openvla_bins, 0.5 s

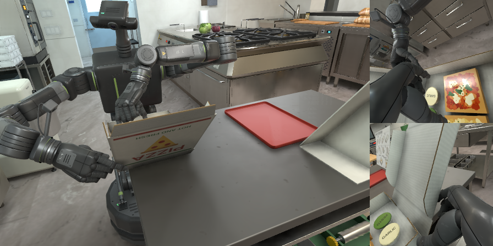R -193 106 625, 57 27 78, 74 24 -63, 51, tips 15 2 125, 15 92 125, 6 44 74, -10 40 66, -21 39 59. L -169 4 764, 19 92 35, 64 -38 67, 61, tips 15 4 124, 15 -100 125, 6 -44 74, -10 -40 66, -21 -39 59. Base. Camera 1279, -6 -89 -46

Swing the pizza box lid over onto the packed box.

128 128 128 128 128 128 134 128 128 128 128 128 128 128 128 128 128 128 128 128 128 128 109 95 179 121 192 152 129 129 123 128 128 135 128 128 128 127 128 128 128 128 128 128 128 128 128
